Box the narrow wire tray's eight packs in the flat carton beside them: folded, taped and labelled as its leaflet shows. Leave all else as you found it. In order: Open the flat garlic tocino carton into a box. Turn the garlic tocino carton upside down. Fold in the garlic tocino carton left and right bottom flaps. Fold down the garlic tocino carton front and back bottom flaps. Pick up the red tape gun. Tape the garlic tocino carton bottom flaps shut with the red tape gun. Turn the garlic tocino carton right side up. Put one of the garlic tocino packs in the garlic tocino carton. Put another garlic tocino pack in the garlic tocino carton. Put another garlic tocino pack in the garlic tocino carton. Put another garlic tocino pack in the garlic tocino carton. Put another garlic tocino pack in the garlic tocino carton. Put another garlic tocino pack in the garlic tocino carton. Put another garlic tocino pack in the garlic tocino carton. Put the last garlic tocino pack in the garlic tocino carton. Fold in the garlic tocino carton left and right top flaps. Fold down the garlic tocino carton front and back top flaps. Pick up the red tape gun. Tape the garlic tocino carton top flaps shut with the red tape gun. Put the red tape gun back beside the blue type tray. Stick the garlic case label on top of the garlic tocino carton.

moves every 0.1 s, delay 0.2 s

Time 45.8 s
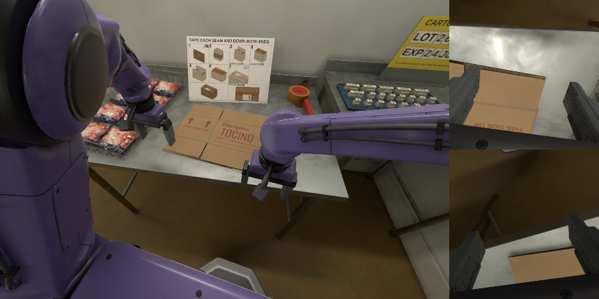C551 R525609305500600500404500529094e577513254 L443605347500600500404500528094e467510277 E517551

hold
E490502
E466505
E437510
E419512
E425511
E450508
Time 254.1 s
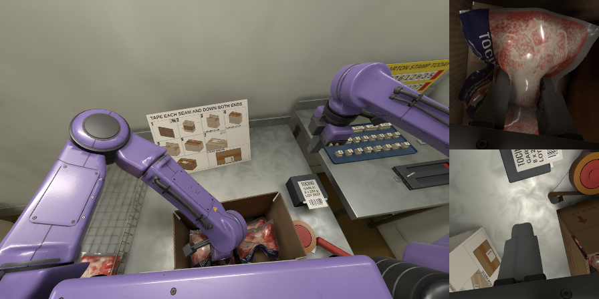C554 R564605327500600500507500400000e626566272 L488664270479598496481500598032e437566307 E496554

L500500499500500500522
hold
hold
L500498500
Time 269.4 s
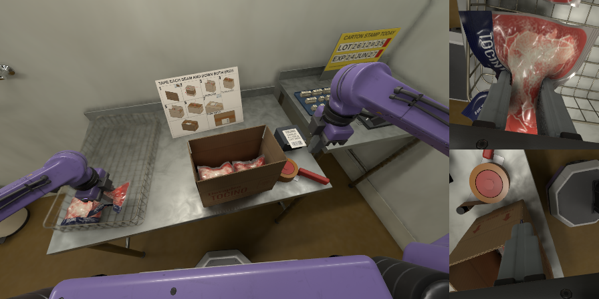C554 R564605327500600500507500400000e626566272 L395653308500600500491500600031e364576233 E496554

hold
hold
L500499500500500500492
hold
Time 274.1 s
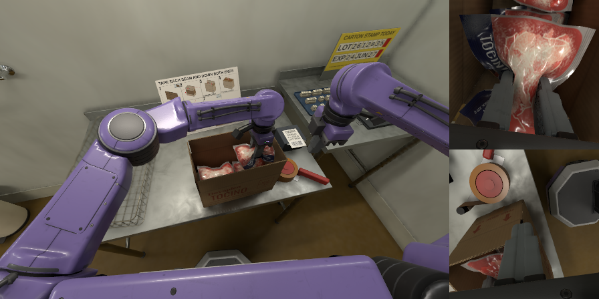C554 R564605327500600500507500400000e626566272 L527635344500600499473501596026e454563304 E496554

L501544501501500500492
L499523501
hold
hold
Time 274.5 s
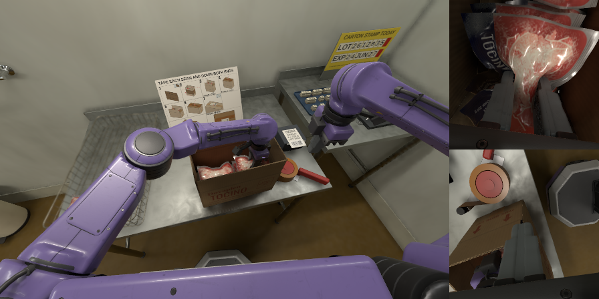C554 R564605327500600500507500400000e625566272 L527654345500600500473500596025e458576303 E496554

hold
hold
hold
L498502501
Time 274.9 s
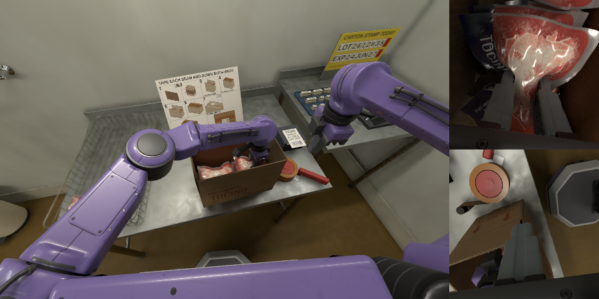C554 R564605327500600500507500400000e626566273 L528656345500600500473500596025e459577303 E496554

L498502501500500500492
hold
hold
hold
hold
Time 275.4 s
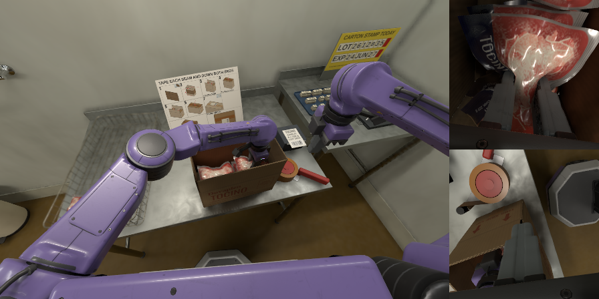C554 R564605327500600500507500400000e626566273 L528656345500600500473500596024e459577303 E496554

hold
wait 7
L498502500500500500540
L498502500500500500540
L499502500500500499540
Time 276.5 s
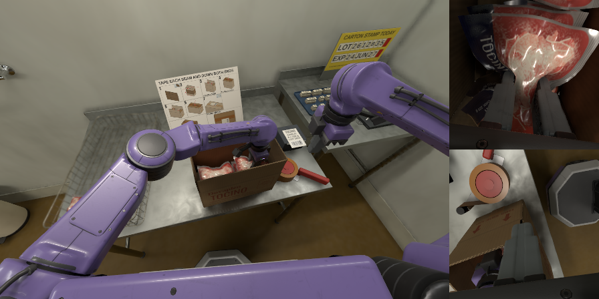C554 R564605327500600500507500400000e626566272 L528656345499600500473500596024e459577303 E496554

L499502501500500499530
hold
L499500500
L498487500
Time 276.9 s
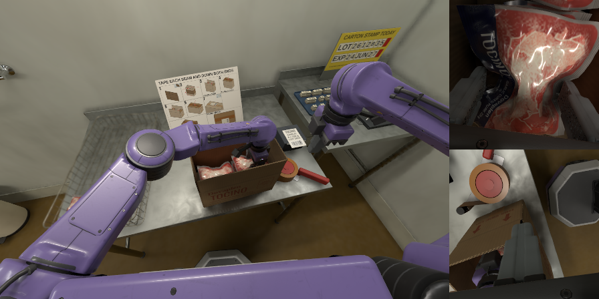C554 R564605327500600500507500400000e626566272 L527656345500600500473500596094e458577303 E496554

L497462499
L496437499e487464504
L495421499e485457502
L494416498e489457500
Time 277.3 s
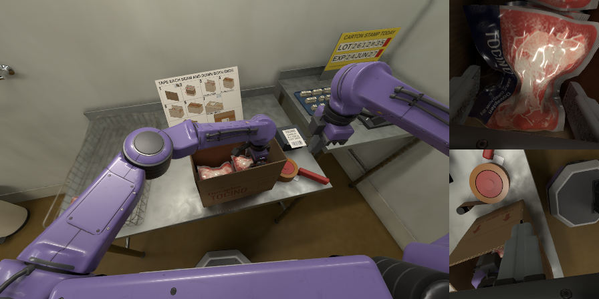C554 R564605327500600500507500400000e625566272 L527653345500600500473500596094e457575304 E496554

L493415498e490457497
L484422497499501501500e483459495
L465438494499503502500e465464497
L444459490500505503500e445471498
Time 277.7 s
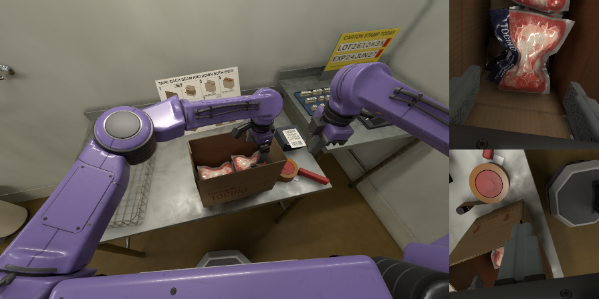C554 R564605327500600500507500400000e626566272 L525627344501600501473500596094e452561304 E496554

L427480487500507503500e428480497
L418495486500507503500e422488493
L414503485499507503500e420494487
L414507485499507503500e422501482
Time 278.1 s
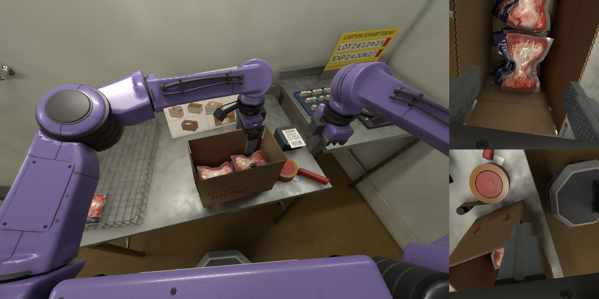C554 R564605327500600500507500400000e625566272 L514611342499600501476499597094e437550303 E496554

L415509484499506503500e424505476
L416512484499506502500e427510471
L416515483499505502500e430515466
L417519483499505501500e434519461
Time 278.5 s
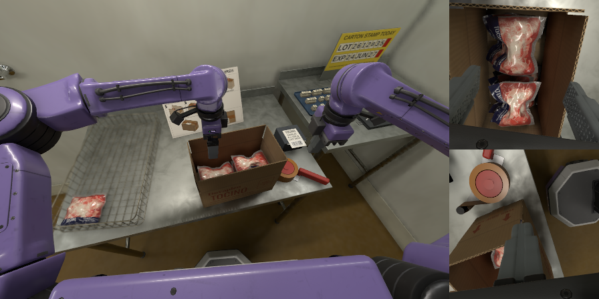C554 R564605327500600500507500400000e626566272 L484611337496600501485498599094e411549298 E496554

L418523483498504501500e439522457
L419526483498504501500e443526452
L420529482497504501500
L421530482498503500500
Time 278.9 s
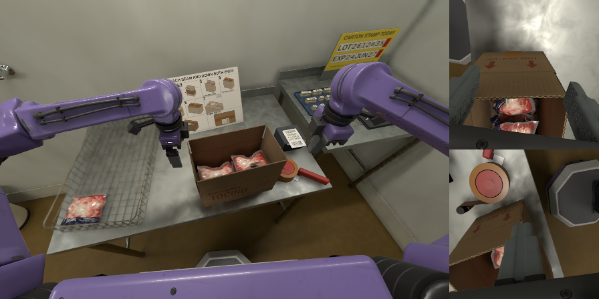C554 R564605327500600500507500400000e626566272 L457617331496600501491498600094e389555286 E496554

L421531481498503499500
L421531481
L422532481499502498500
L422532480499502499500
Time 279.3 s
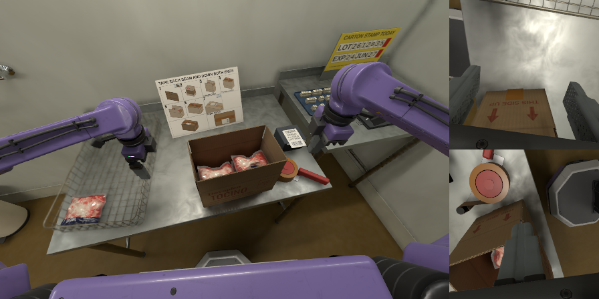C554 R564605327500600500507500400000e626566272 L434625326496600500495500600094e373564268 E496554

L422532480500502498500
L422530480
L422530480500501499500
L422529479
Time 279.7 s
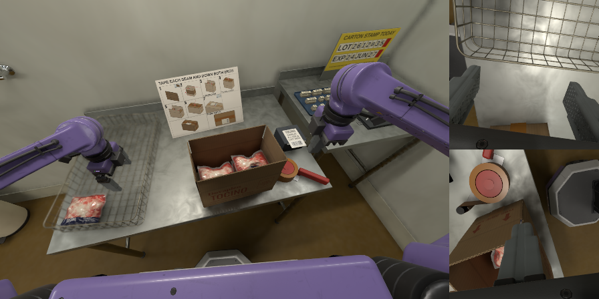C554 R564605327500600500507500400000e626566272 L409635320498600499497501600094e365571248 E496554

L422528479500500500500
L422527479501500500500
L422526479
L433523482
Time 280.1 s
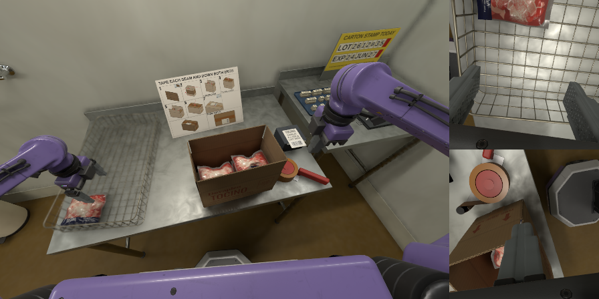C554 R564605327500600500507500400000e626566272 L380646313500600499498501600094e364575233 E496554

L456514488
hold
L495501499
hold
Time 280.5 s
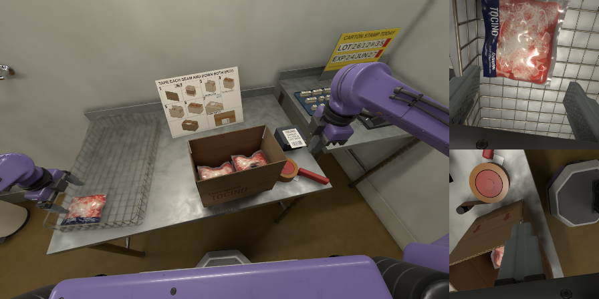C554 R564605327500600500507500400000e626566273 L358654307501600500498500600094e365577226 E496554

hold
L501518499500498501500
L500535497500496500500
L500551495500494500500
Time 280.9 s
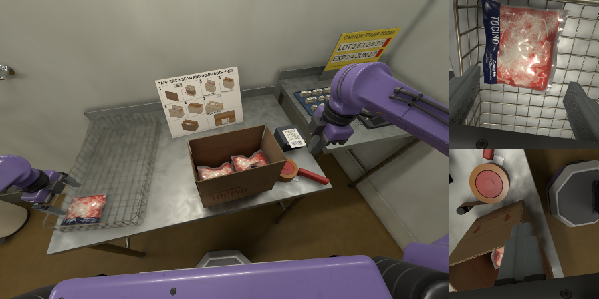C554 R564605327500600500507500400000e625566272 L356654306500600500498500600094e364577226 E496554

L500553495500494500500
L501549496
L501542498
L500537499
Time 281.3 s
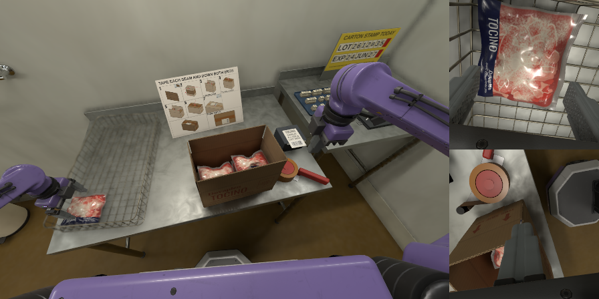C554 R564605327500600500507500400000e626566272 L356667305500600500493500600094e364577230 E496554

L500533500
L500526499
L500519499500500500492
L499514499
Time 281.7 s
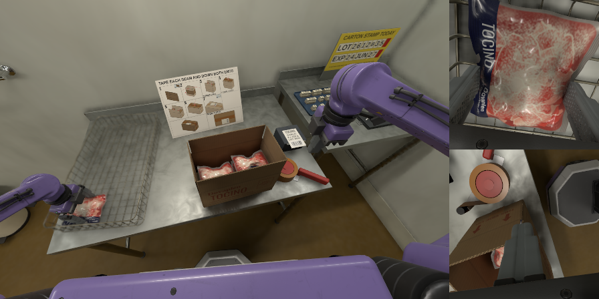C554 R564605327500600500507500400000e625566273 L356679305500600500491500600094e363577237 E496554

L499512498498500499492
hold
L499510498498500499492
hold
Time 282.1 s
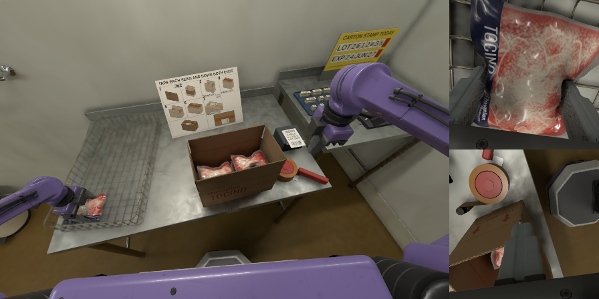C554 R564605327500600500507500400000e625566273 L356682306499600502491498600082e363577238 E496554

L499510498498500500492
hold
L499510498499501500492
hold
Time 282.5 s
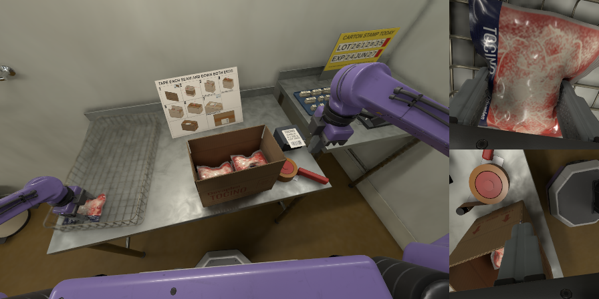C554 R564605327500600500507500400000e625566273 L356682306500600501491499600072e363577238 E496554

L499510498499500499492
hold
L499510498498500499492
hold
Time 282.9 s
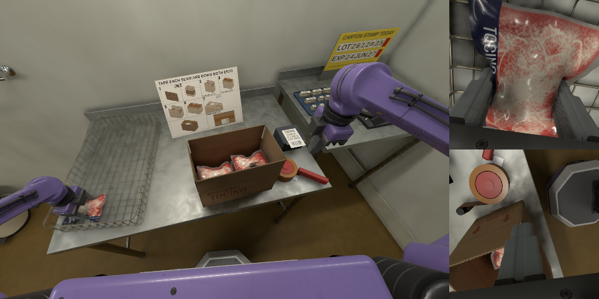C554 R564605327500600500507500400000e625566273 L356682306499600502491498600065e363577238 E496554

L499510498498500500492
L499509498
L499508497498500500492
L499507497
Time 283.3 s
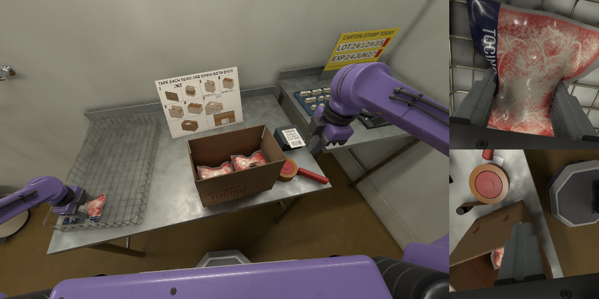C554 R564605327500600500507500400000e625566273 L356682306500600502491498600058e363577238 E496554

L499507497498501499492
L499505498
L499501498
L499493498
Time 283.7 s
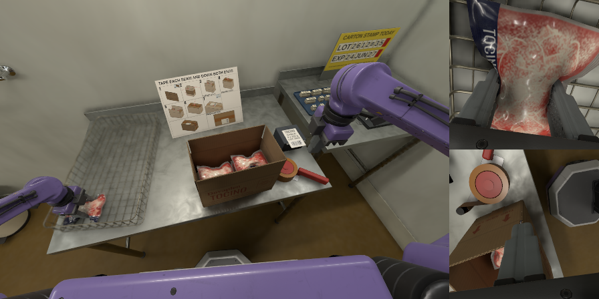C554 R564605327500600500507500400000e625566273 L356681306499600502491498600053e363577237 E496554

L500482498498500500492
L500462498
L500443499e500499471
L501430499e501498469
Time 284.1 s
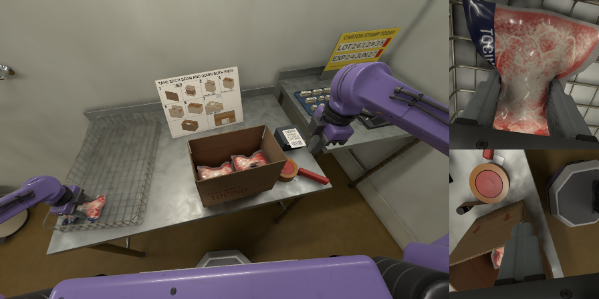C554 R564605327500600500507500400000e626566272 L357679305500600501492499600050e364577235 E496554

L501428499499500500492
L500448500
L499471500
L499490500
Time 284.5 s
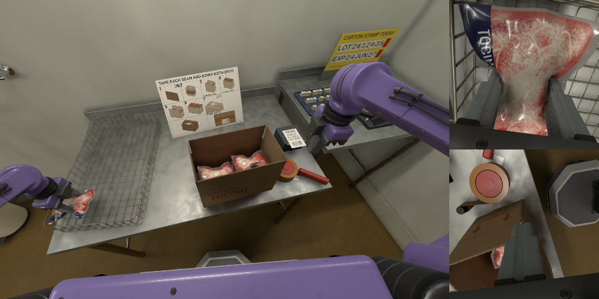C554 R564605327500600500507500400000e626566273 L357660305500600501492499600048e364577226 E496554

L500497500500500500492
L500499500
hold
hold
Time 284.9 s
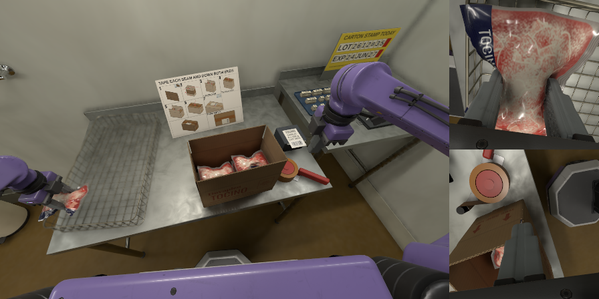C554 R564605327500600500507500400000e626566272 L357653304500600500492500600046e365577224 E496554

L501500500500500500492
hold
hold
hold
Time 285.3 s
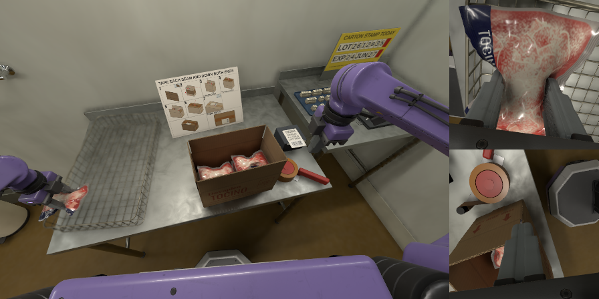C554 R564605327500600500507500400000e626566272 L356653304500600500492500600044e365577224 E496554

L500499500500500500492
hold
L500499500
hold
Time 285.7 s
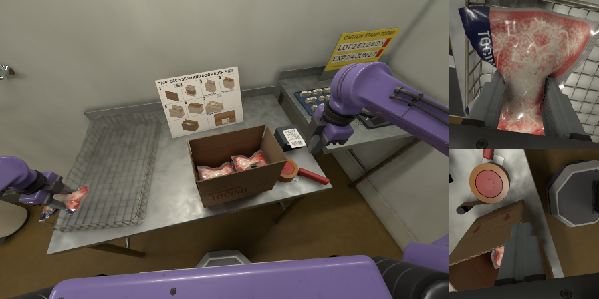C554 R564605327500600500507500400000e626566272 L357653304500600500492500600042e365577224 E496554

L500499500500500500492
hold
hold
hold
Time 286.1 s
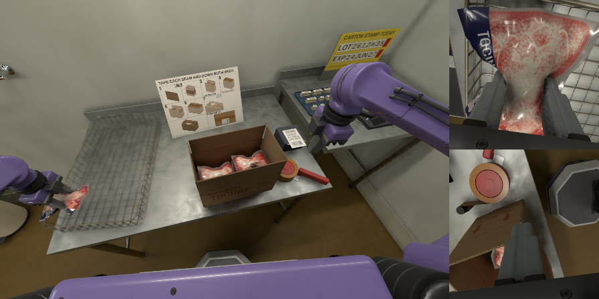C554 R564605327500600500507500400000e626566272 L357653305500600500492500600041e365577224 E496554

L501499499500500500492
hold
hold
L500499500
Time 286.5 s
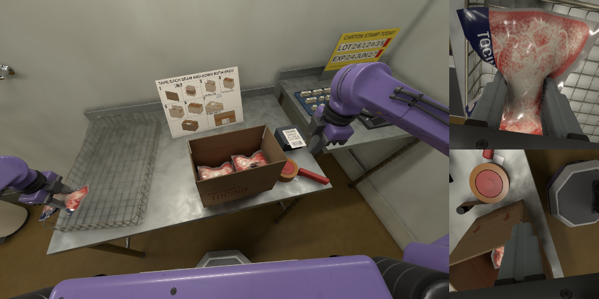C554 R564605327500600500507500400000e626566272 L357653304500600500492500600039e365577224 E496554

L500499500500500500492
hold
hold
hold
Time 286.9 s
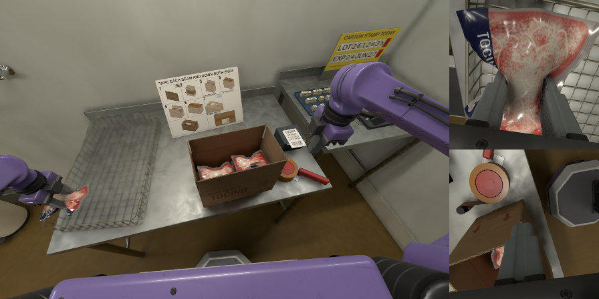C554 R564605327500600500507500400000e626566272 L357653304500600500492500600038e365577224 E496554

hold
hold
hold
L500499500500500500492
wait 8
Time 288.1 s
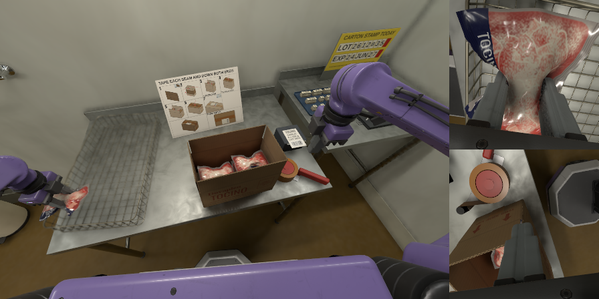C554 R564605327500600500507500400000e626566272 L357653304500600500492500600037e365577224 E496554

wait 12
L525488506500499500500
L550477512499498499500
L571467518
L577464519499498499492
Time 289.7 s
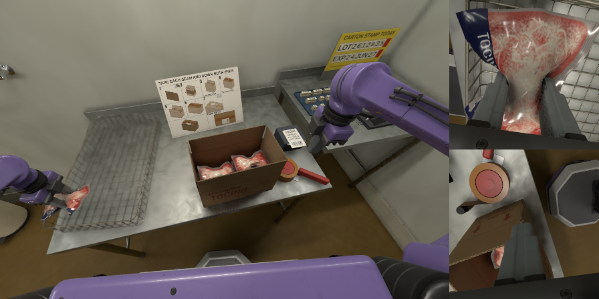C554 R564605327500600500507500400000e626566272 L358652305500600500491500600037e365577224 E496554

L579464519499498499500
L578464519
L577464518500498499500
L577463518500498499500
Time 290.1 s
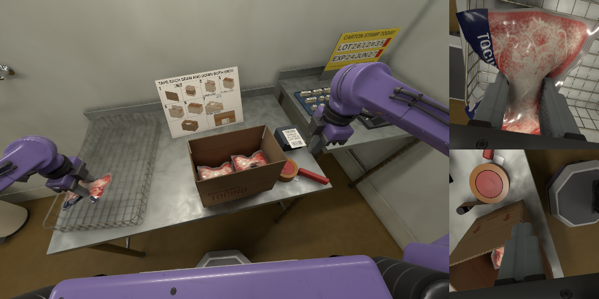C554 R564605327500600500507500400000e626566272 L381641311501600499489501599036e364575230 E496554

L577463518500497499500
L578463518
L578464517501497499500e516478557
L578465517e522477559
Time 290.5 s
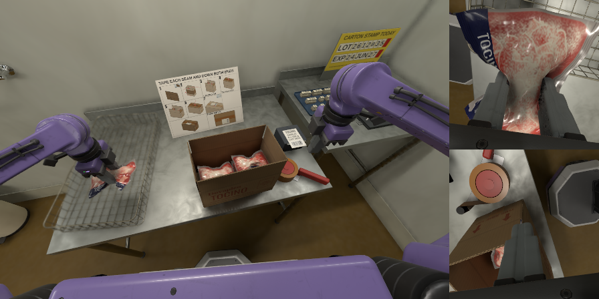C554 R564605327500600500507500400000e626566272 L406630317501600499486501599035e365571245 E496554

L578466517502497500500e529475560
L579468517501497500500e537471561
L581471517501496500500e544470559
L582474517501496500492e552471557
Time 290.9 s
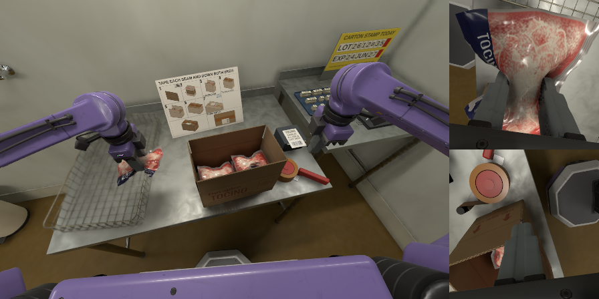C554 R564605327500600500507500400000e626566272 L435617324501600500483500599035e371563264 E496554

L583479517500497501500e559474554
L583483517500497501500e566476550
L584488517500497502500e573480545
L584493516500496502500e578484539
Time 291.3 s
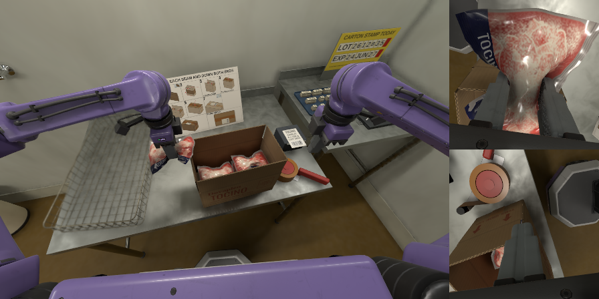C554 R564605327500600500507500400000e626566272 L461609329500600500479500598034e387554284 E496554

L581503515499496503500e579493533
L572516513499496504500e575502526
L547541509499497505500e555516520
L521563504499498506500e534528516
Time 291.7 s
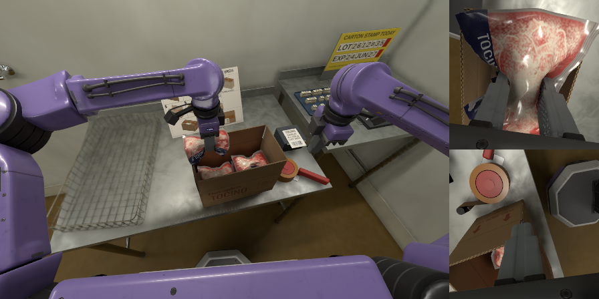C554 R564605327500600500507500400000e626566272 L485607334496600499476500597034e412548297 E496554

L499578500499499506500e516536513
L489584498498500507500e510541511
L486586497498500507500e509544509
L487582497498500507492e511543507
